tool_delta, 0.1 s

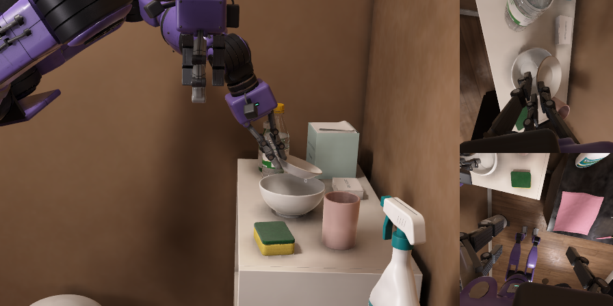R -43 229 1075, 0 100 0, -1 0 -100, 128. L 112 420 1350, 44 89 8, 88 -45 17, 9. Camera 1381, 1 30 96, 100 -2 0

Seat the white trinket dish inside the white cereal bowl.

R500500500 L500499502500500500491
